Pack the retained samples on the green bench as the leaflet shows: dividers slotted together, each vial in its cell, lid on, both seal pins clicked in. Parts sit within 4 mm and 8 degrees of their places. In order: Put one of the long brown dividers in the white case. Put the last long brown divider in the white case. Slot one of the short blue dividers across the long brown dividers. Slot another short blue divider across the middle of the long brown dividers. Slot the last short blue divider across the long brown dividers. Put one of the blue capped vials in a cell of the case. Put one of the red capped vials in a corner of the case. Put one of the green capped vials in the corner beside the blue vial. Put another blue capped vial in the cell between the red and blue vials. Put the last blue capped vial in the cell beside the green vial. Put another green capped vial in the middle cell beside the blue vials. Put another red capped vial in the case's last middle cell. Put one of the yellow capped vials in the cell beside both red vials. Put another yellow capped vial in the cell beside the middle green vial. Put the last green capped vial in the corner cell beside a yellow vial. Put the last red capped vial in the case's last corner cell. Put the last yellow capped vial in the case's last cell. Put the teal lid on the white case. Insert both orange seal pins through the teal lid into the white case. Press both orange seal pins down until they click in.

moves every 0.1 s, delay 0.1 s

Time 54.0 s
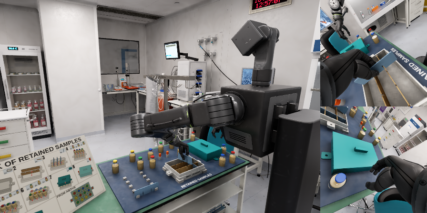C513 R604625561499600500402499522029t513518604i520560606m505560605r492534556l482533550e678545519 L534631493513598483414503449000t512467605i520454606m505454605r492466551l482466547e479561428

L500505497
L500507498
L500509499
L500509499
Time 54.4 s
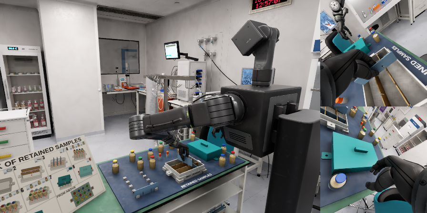C513 R604625561499600500402499522029t513518604i520560606m505560605r492534556l482533550e678545519 L534633493512599490415505448000t512467605i520454606m505454605r492466551l482466547e478561425

L500507499501500500500
L499505499502500501500
L500504499504500503500
L500505498506500504500
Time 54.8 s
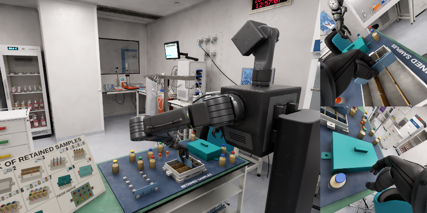C513 R604625561499600500402500522029t513518604i520560606m505560605r492534556l482533550e678545519 L534635493512599491415506448000t512467605i520454606m505454605r492466551l482466547e479563425

L501506497507500505500e498497498
L501506497507500504500
L501504497
L501502498
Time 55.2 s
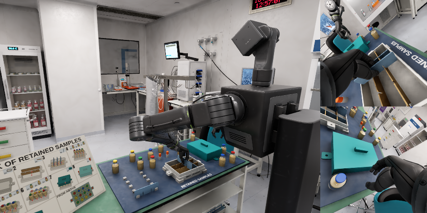C513 R604625561499600500402499522029t513518604i520560606m505560605r492534556l482533550e678545519 L534637492508600498415506448000t512466605i520454606m505454605r492466551l482466547e478562425

Li499503499m500502499
hold
hold
L500503499498499499500
L500505499497499498500
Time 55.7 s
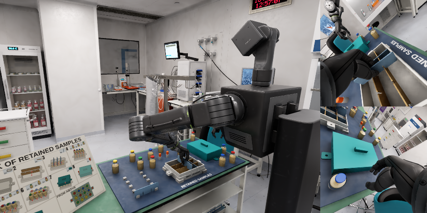C513 R604625561499600500402499522029t513518604i520560606m505560605r492534556l482533550e678545519 L534638492507600499415506448000t512467605i519454606m505455605r492466551l482466547e478562424

L500509499
L500511499
L500513499
L500515499
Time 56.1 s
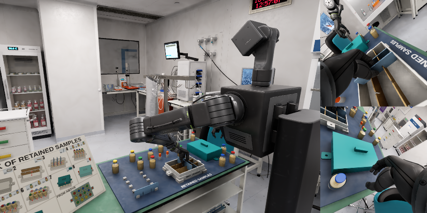C513 R604625561499600500402500522029t513518604i520560606m505560605r492534556l482533550e678545519 L534640492509600497415506447000t512467605i519455606m505455605r492466551l482466547e479564425

L500514499
L500512499t501496499i500502499
L501508499t500499500i500501500m500501500
L500505499t500501500i500499500m500499500
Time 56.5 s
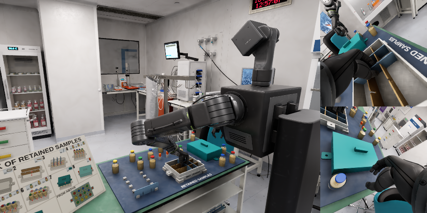C513 R604625561499600500402499522029t513518604i520560606m505560605r492534556l482533550e678545519 L534645492509600497415506447000t512467605i519455606m505455605r492466551l482466547e480567425

Lt500501500i500498500m500498500
L500500498t500502500i500497500m500497500
L500491498t500503500i500497500m500497500
L500480498t500506500i500494500m500494500r500500501l500500501
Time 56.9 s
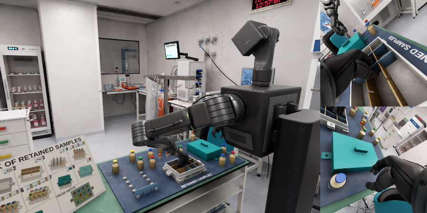C513 R604625561499600500402499522029t513518604i520560606m505560605r492534556l482533550e678545519 L534646493509600497415506447003t512468605i520453606m505453605r492466551l482466547e481568425

L499469498500498500500m500496500r500500502e491479498
L497464496500495501500m500497500l500501502
L491467489499488501500i500499500r500500502l501501502
L484474481499482501500r500500502
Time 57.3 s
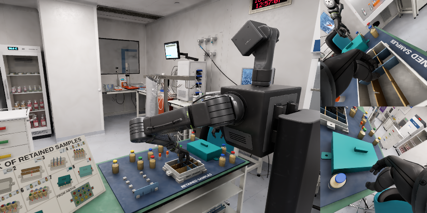C513 R604625561499600500402499522029t513518604i520560606m505560605r492534556l482533550e678545519 L534639492509600497416506446013t512474605i520447605m505448605r492466553l482467548e478563424

L478481474499478501500t501500500l500500501
L474487470500476501500l500500501
L473491468500475501500
L472494469500474501500
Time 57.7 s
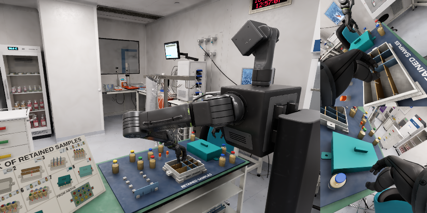C513 R604625561499600500402499522029t513518604i520560606m505560605r492534556l482533550e678545519 L527632486507600498429504430014t513474605i520447605m505448605r492466555l482467549e473555415

L472496468499474501500
L472498468499474501500
L472498468499474501500
L472499468499474501500
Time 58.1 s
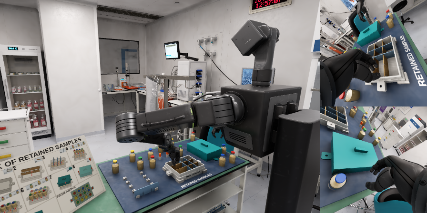C513 R603625561499600500402499522029t513518604i520560606m505560605r492534556l482533550e678545519 L518630477507600499451503413014t513474605i520447605m505448605r492466555l482467550e471554400

L472499469499474502500
L471499469499475502500
L471500469499475502500
L471500468500474502500
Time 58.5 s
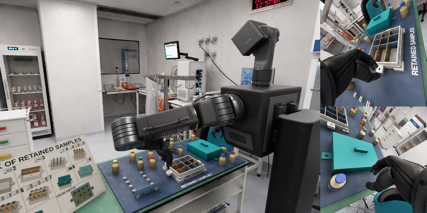C513 R603625561499600500402499522029t513518604i520560606m505560605r492534556l482533550e678545519 L509630468505600500476501403014t513474605i520447605m505448605r492466555l482467550e472553385

L472500468500474502500
L472500468500474502500
L472500469499474502500
L471500469499474502500
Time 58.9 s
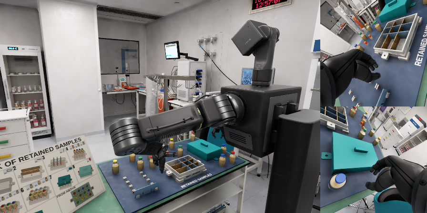C513 R603625561499600500402500522029t513518604i520560606m505560605r492534556l482533550e678545519 L500630459504600501503501400014t513474605i520447605m505448605r492466555l482467550e475551374

L472501469499474502500
L472502469499475502500
L473504470499475502500
L475506472500477502500
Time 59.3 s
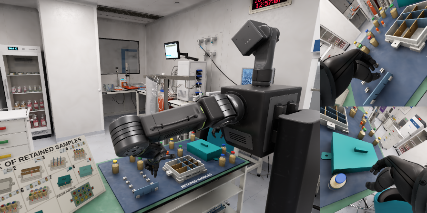C513 R603625561500600500402500522029t513518604i520560606m505560605r492534556l482533550e678545519 L490631450502600501531500405014t513474605i520447605m505448605r492466555l482467550e477547367

L480507478500481502500
L487508484500486501500
L493506491
L497503495
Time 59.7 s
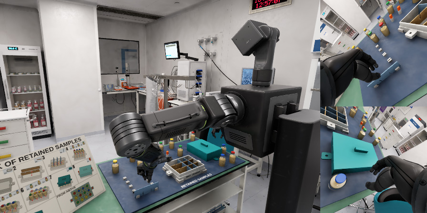C513 R603625561500600500402500522029t513518604i520560606m505560605r492534556l482533550e678545519 L483633443500600501550501414014t513474605i520447605m505448605r492466555l482467550e478545364

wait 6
L501500500
hold
hold
hold
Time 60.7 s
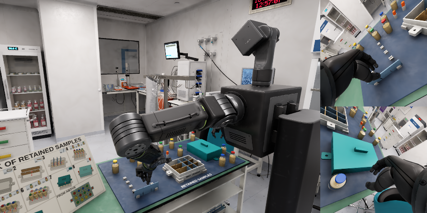C513 R603625561500600500402500522029t513518604i520560606m505560605r492534556l482533550e678545519 L482634443500600500553500415014t513474605i520447605m505448605r492466555l482467550e478545364

L502506500500499500500
L502513500
L502522500
L502527500
L501527499
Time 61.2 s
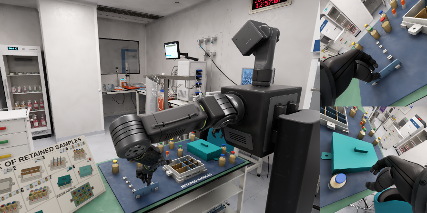C513 R603625561500600500402500522029t513518604i520560606m505560605r492534556l482533550e678545519 L483637443500600500554500416014t513474605i520447605m505448605r492466555l482467550e478547365

L501524499t500496500i500503500m500502500
L501517499t500494500i500505500m500505500
L501511499t500494500i500506500
Lt500494500i500506500m500505500
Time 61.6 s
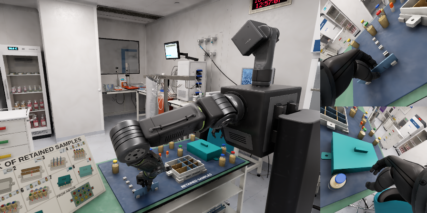C513 R603625561500600500402500522029t513518604i520560606m505560605r492534556l482533550e678545519 L483645443500600500554500416009t513471605i520450606m505449605r492466555l482467550e477552368

Lt500494500i500506500m500505500
Li500505499m500505500
Lt500497499i500502499m500501500
Lt500493497i499503498m500501498r500500499l500500499
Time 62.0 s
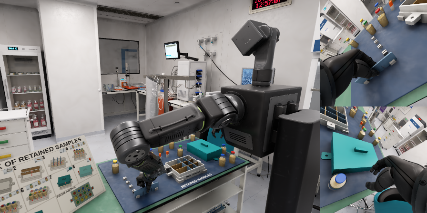C513 R603625561500600500402500522029t513518604i520560606m505560605r492534556l482533550e678545519 L483646443500600500554500416000t513467606i520455606m505455606r492466555l482467550e477553369

L500499499r500500498l500500498
L500492499500501500500
L501482500500502500500t501495498r500500498l501500498
L502473501500508500500
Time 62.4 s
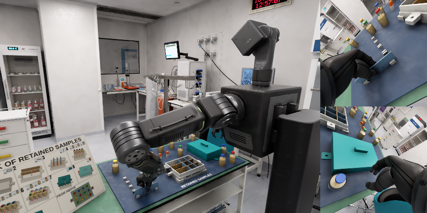C513 R603625561500600500402500522029t513518604i520560606m505560605r492534556l482533550e678545519 L483646443500600500554500416000t513466605i520454605m506454605r492466553l482467548e477552369

L504469503500515499500
L507467507500520498500r500499498l500499499
L511468512500523498500
L516471517501525498500
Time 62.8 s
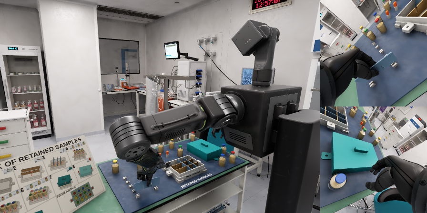C513 R603625561500600500402500522029t513518604i520560606m505560605r492534556l482533550e678545519 L484637444501600500544499410000t513466604i520455605m506454605r492466552l483467547e478547365

L520475522501526498500
L522480524501526497500
L524484526501526497500
L525488528501526497500
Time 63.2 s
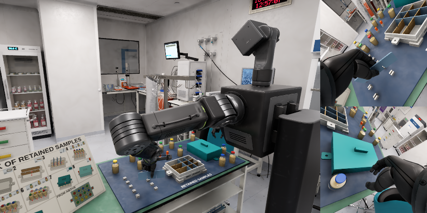C513 R603625561500600500402500522029t513518604i520560606m505560605r492534556l482533550e678545519 L489629449503600499518499402000t513466604i520455605m506454605r492465551l482466546e478545365

L526492528501526498500e490510523
L526495528501526498500e489510528
L526496529501526498500e488509532
L527497529501526497500e489510535
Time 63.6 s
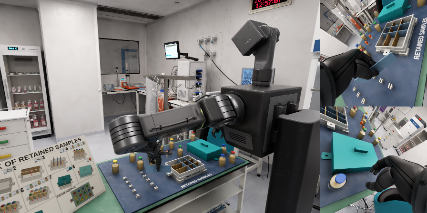C513 R603625561500600500402500522029t513518604i520560606m505560605r492534556l482533550e678545519 L497626458505600499491499400000t513466604i520455605m506454605r492465551l482466546e475548371

L527498529501525497500e489508538
L527499529501525498500e490508540
L526500528501525498500e492509542
L526500528501526498500
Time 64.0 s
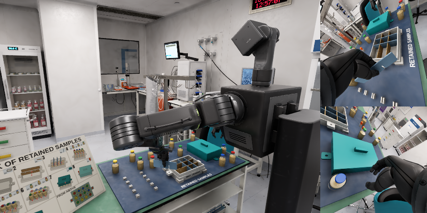C513 R603625561500600500402500522029t513518604i520560606m505560605r492534556l482533550e678545519 L506626467507600498465501406000t513466604i520455605m506454605r492465551l482466546e472550382

L526500528501526498500
L527501529501526498500
L527502529501526498500
L527503529501525498500
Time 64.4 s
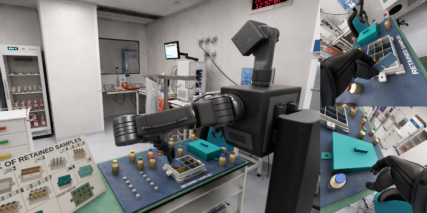C513 R603625561500600500402500522029t513518604i520560606m505560605r492534556l482533550e678545519 L514626475508600496441502419000t513466604i520455605m506454605r492465551l482466546e471554396

L526505527501525497500
L522508522501521498500
L516511516501517498500
L510509509
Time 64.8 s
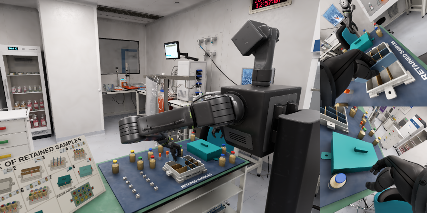C513 R603625561500600500402500522029t513518604i520560606m505560605r492534556l482533550e678545519 L522628484510599494422504438000t513466604i520455605m506454605r492465551l482466546e473558409

hold
hold
hold
hold
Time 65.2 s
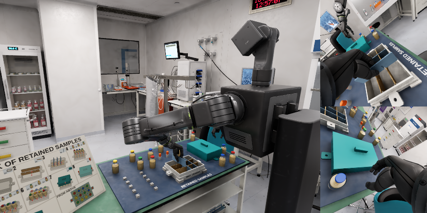C513 R604625561499600500402499522029t513518604i520560606m505560605r492534556l482533550e678545519 L525630486510599494417505445000t513466604i520455605m506454605r492465551l482466546e475561414

L500500499
hold
hold
L499500498
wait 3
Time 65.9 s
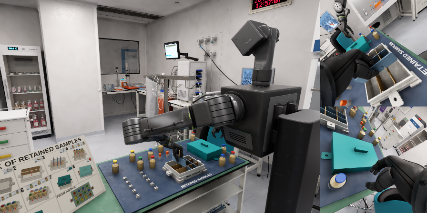C513 R604625561499600500402500522029t513518604i520560606m505560605r492534556l482533550e678545519 L524630486510599494417505445000t513466604i520455605m506454605r492465551l482466546e475561414

hold
L501502500500499501500
L501505500499497501500
L501508500
L501510499499497501500
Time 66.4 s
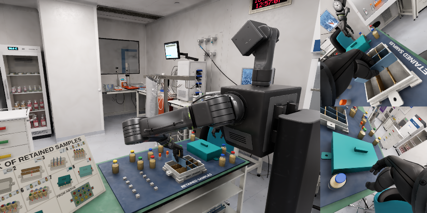C513 R604625561499600500402500522029t513518604i520560606m505560605r492534556l482533550e678545519 L524631486509599494417504444000t513466604i520455605m506454605r492465551l482466546e475561414

L500510499
L500509499
L500507499501500501500
L500505500502500501500
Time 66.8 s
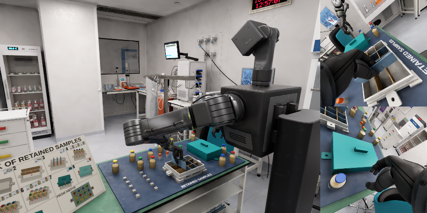C513 R604625561499600500402500522029t513518604i520560606m505560605r492534556l482533550e678545519 L524634487509599493419503442000t513466604i520455605m506454605r492465551l482466546e475563414

L500505499504500503500e500500500
L501505498506500504500e499498498
L501506497507500505500
L501506497507500504500
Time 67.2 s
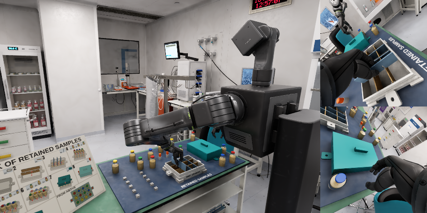C513 R604625561499600500402499522029t513518604i520560606m505560605r492534556l482533550e678545519 L524636487506600497418503442000t513466604i520455605m506454605r492465551l482466546e475563414

L501505497
hold
hold
hold
